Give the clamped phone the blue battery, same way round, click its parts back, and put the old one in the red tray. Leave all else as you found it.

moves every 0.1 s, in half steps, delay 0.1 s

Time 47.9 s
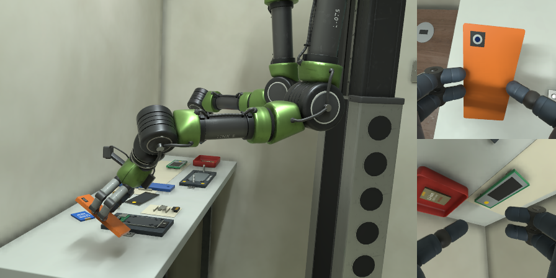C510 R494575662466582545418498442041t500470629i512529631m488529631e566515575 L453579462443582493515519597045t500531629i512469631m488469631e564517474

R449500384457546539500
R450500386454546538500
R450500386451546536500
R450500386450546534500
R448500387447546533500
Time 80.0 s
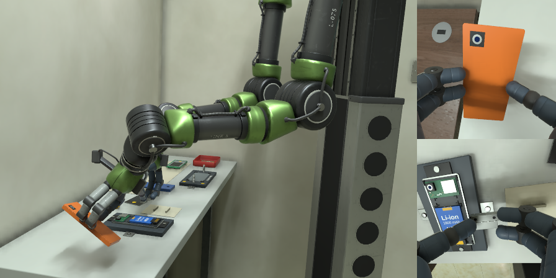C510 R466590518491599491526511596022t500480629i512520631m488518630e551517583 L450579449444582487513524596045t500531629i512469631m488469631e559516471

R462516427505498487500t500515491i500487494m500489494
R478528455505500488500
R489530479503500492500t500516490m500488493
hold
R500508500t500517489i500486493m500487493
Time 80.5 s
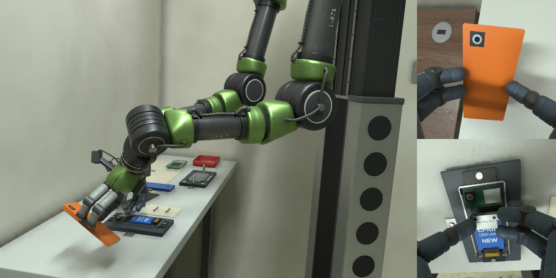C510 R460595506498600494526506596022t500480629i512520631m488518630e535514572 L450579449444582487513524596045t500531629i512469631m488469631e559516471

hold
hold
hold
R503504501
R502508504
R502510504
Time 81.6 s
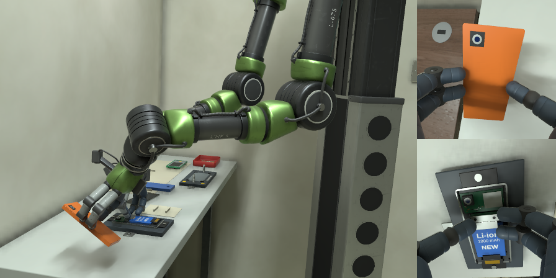C510 R460597506498600494526506596022t500480629i512520631m488518630e533514571 L450579449444582487513524596045t500531629i512469631m488469631e559516471

R501524502
R502528504
hold
R502526504
hold
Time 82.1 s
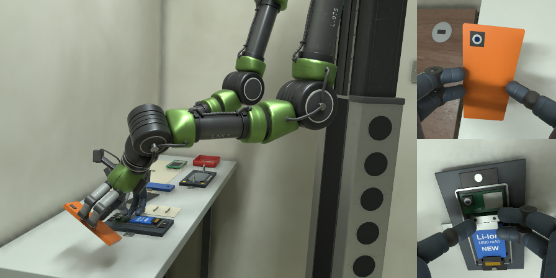C510 R460598506498600494526507596022t500480628i512521629m488518629e532513571 L451579449444582487513524596045t500531629i512469631m488469631e558516471

hold
R502510504
R502498504t500513493i500488496m500490497
R502496504t500505498i500496499m500497499
Rt500499500i500501500m500501500
Rt500498500i500502500m500502500
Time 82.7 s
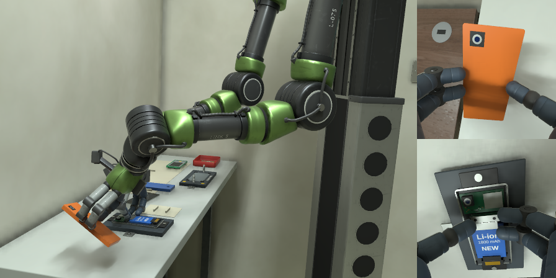C510 R460598506499600494526506596022t500480628i512520630m488518629e533514571 L450579449444582487513524596045t500531629i512469631m488469631e559516471

Rt500497500i500503500m500503500
R501496502
Ri500501500m500504500
hold
R502496504m500505499
R502490504
R503482505m500505499
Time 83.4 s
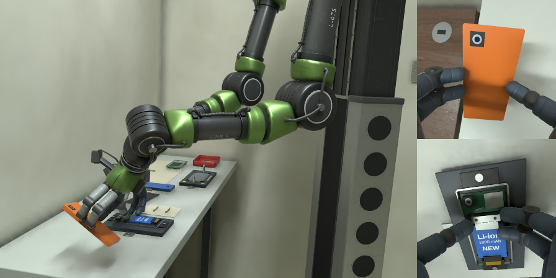C510 R460598506498600494526506596027t500477628i512523630m488519629e533513571 L450579449444582488513524596045t500531629i512469631m488469631e559516471

R504466507499500503500m500505499
R506452508496500506500t500496500i500504500m500506500 L503498505
R507442510490500516500t500487506i500512506m500512507 L507500523501500497500
R509436513481500525500t500483515i500518515m500517516 L512502543503502496500
R514436524477500534500 L519502569506502495500
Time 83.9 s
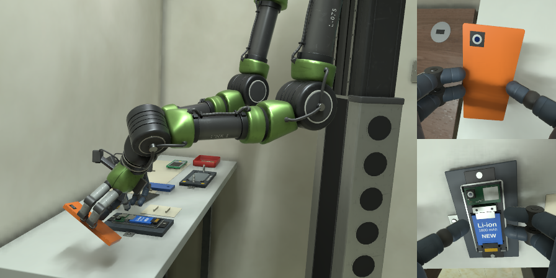C510 R460590507493599491526510596044t500469632i512530634m488531633e537515574 L451579451445582488513523596045t500531629i512469631m488469631e559516472

R520438539476500537500t500490509i500509508m500509509 L524502589509504496500
R529446559477500538500 L527502609515504495500
R535454579479502539500 L533506620520506495500
R542466598486502534500 L535506628521506494500
R548474610492502529500 L535506628520506490500
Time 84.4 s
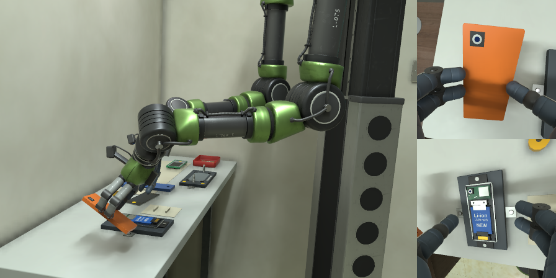C510 R463579515471593477521530593070t500456644i512543645m488543645e557517587 L455580468447585495516516597045t500531629i512469631m488469631e565517474

R552480617500504522500 L529504622516504479500t500476487i500520492
R552482619504504518500 L526504610511504468500
R552482617508504516500 L519506593506502459500
R549482612508504516500 L517510579500502455500
R545484600506504517500 L513514567497500453500
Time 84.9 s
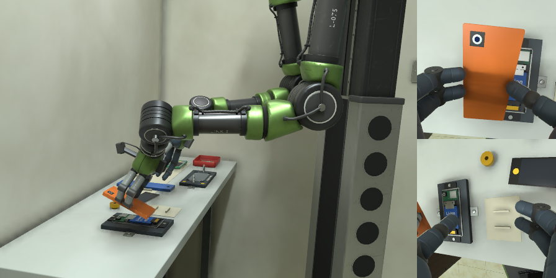C510 R474574541455586477517534592071t500456644i512543645m488543645e580512593 L461582494464593505520502598045t500531629i512469631m488469631e564517475

R538486586503502514500 L511520557492500453500
R527490558501502511500 L507530546490500453500
L506540535490500458500
L504544522492500470500
L504544512
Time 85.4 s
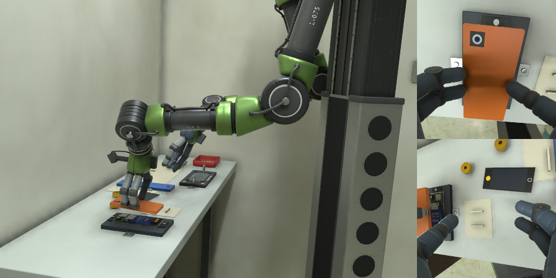C510 R479572554448583479516534593071t500456644i512543645m488543645e594508587 L464588504495600500521501598045t500531629i512469631m488469631e548514477

L504532503
hold
hold
hold
R502500499
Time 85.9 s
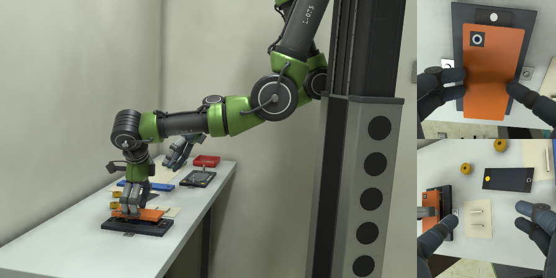C510 R479572554448583479516534593071t500456644i512543645m488543645e594507587 L464593505500600498521502598045t500531629i512469631m488469631e543513478

hold
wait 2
R503500501
hold
hold
R502500499
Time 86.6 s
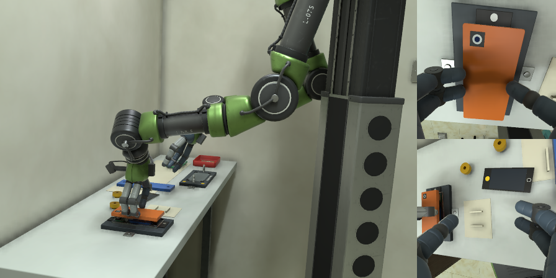C510 R479572554448583479516534593071t500456644i512543645m488543645e594507587 L464593505500600498521502598045t500531629i512469631m488469631e543513478

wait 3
L502506499
L504512498
L504514498502500499500
L502514499
L502514499
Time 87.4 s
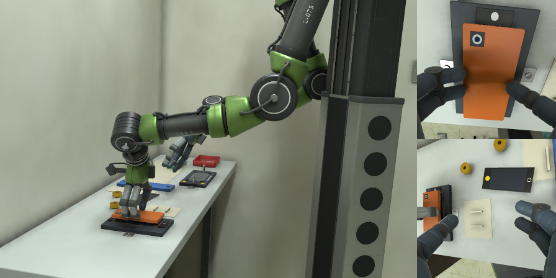C510 R479572554448583479516534593071t500456644i512543645m488543645e594507587 L464595504500600498521502598045t500531629i512469631m488469631e543513478

L502516499
L503518501
L502520499
L502526499
L502530499
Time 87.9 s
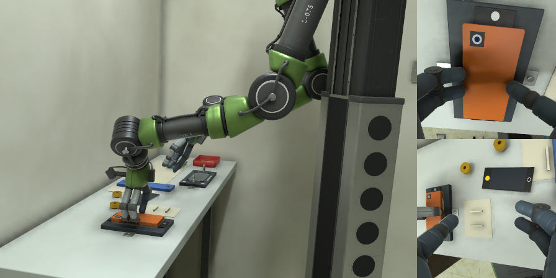C510 R480572554448583479516534593071t500456644i512543645m488543645e594507587 L464597505500600499521501598045t500531629i512469631m488469631e541513478

hold
L502528499
hold
hold
L502512499
L502498499t500482492i500516495m500516495
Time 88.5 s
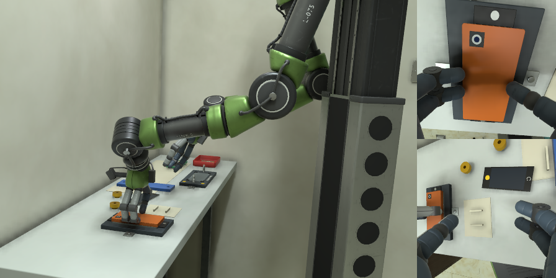C510 R480572554447582479516534593071t500456644i512543645m488543645e594507587 L464597505499600499521501598045t500531628i512468630m488468630e541512478

L502496499t500493498i500506499m500506499
Lt500501500i500499500m500499500
Lt500502503i500498503m500498503
Lt500503505i500496505m500496505
Lt500503504
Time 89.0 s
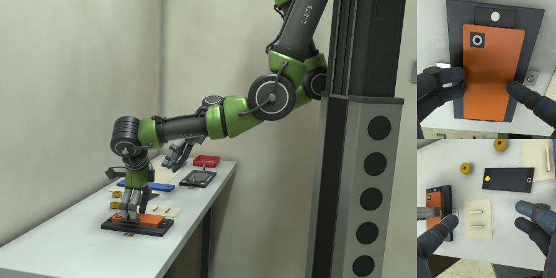C510 R479572554448583479516534593071t500456644i512543645m488543645e594508587 L464597505500600499521501598047t500531629i512467632m488467632e542513478

Lt500503503
Lt500504502
L503502501t500504503
L503498501t500505503
L503490501
L504474500t500505502
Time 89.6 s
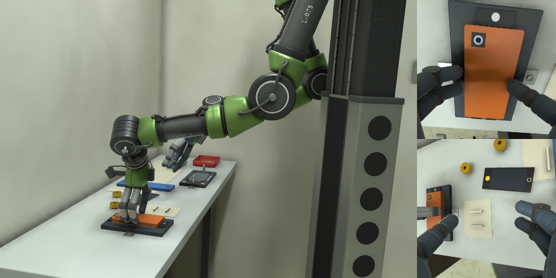C510 R479572554448583479516534593071t500456644i512543645m488543645e594507587 L464596504500600499521501598051t500532632i512465635m488465635e542513478

L504456498499500503500t500508506i500496505m500496505
L505446488500500513500t500509511i500489511m500489511
L507444479503500523500t500513510i500484510m500484510
L512448470503500534500t500512506
L513450462504500540500
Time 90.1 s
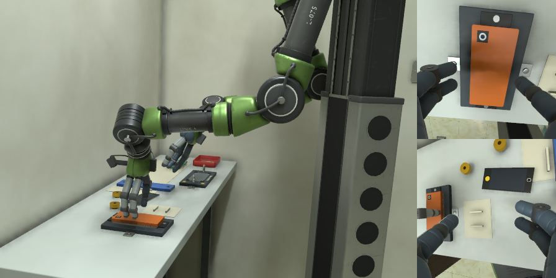C510 R479572554448583479516534593071t500456644i512543645m488543645e594507587 L464588503495600499521502598076t500546643i512453645m488453645e548514477

L514452455506500544500m500498500
L513452449507500546500i500499500
L513456449505500547500
L514460451505500547500
L513462454505500547500
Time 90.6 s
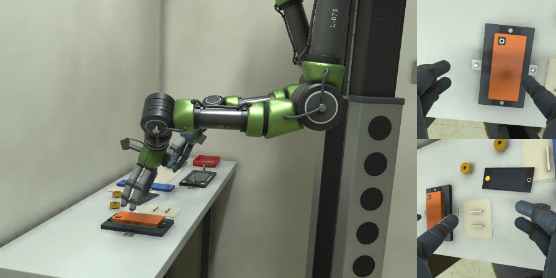C510 R479572554448583479516534593071t500456644i512543645m488543645e594507587 L466579495468595503520503598089t500554646i512447647m488447646e567517475

L514464455503500543500
L511474468503500532500
hold
hold
L499498498
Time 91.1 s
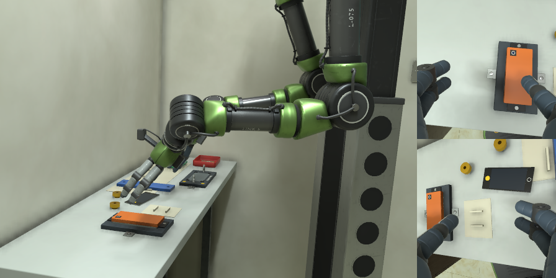C510 R480572554448583479516534593071t500456644i512543645m488543645e594507587 L467572486442581506519506598090t500554646i512447647m488447646e581516477

hold
hold
hold
hold
hold
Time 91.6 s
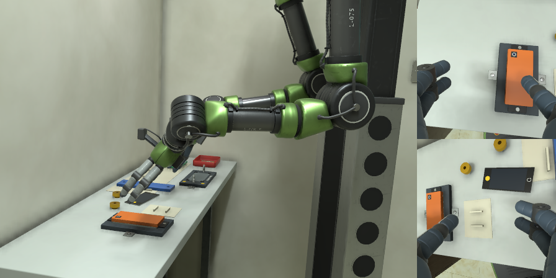C510 R479572554448583479516534593071t500456644i512543645m488543645e594507587 L467572486442581506519506598090t500554646i512447647m488447646e581516477

hold
hold
hold
hold
hold
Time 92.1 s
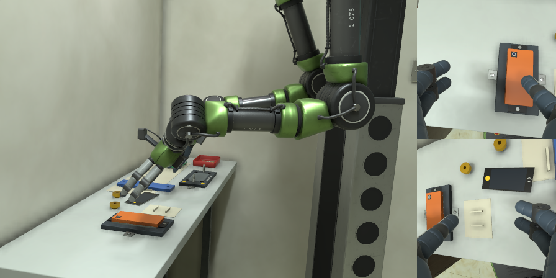C510 R479572554448583479516534593071t500456644i512543645m488543645e594507587 L467572486442581506519506598090t500554646i512447647m488447646e581516477

hold
hold
hold
hold
hold
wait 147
done
